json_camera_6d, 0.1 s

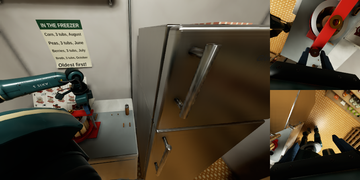R 288 47 57, -1 83 55, 77 36 -53, 110. L -267 110 512, 0 83 56, -41 -51 76, 36. Base. Head 34 34. Camera 587, 0 -83 -55
{"right": {"position": [0.288, 0.047, 0.057], "rotation": [0.635, -0.426, 0.645, 0.773, 0.355, -0.526], "gripper": 0.110}, "left": {"position": [-0.267, 0.110, 0.512], "rotation": [-0.911, 0.228, -0.342, -0.411, -0.506, 0.758], "gripper": 0.036}, "base": [0.000, 0.000, 0.000], "head": [0.595, 0.586]}

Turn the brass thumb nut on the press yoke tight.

{"right": {"position": [0.288, 0.047, 0.057], "rotation": [0.635, -0.425, 0.645, 0.772, 0.356, -0.526], "gripper": 0.110}, "left": {"position": [-0.267, 0.111, 0.512], "rotation": [-0.598, 0.446, -0.666, -0.802, -0.335, 0.495], "gripper": 0.036}, "base": [0.000, 0.000, 0.000], "head": [0.593, 0.586]}
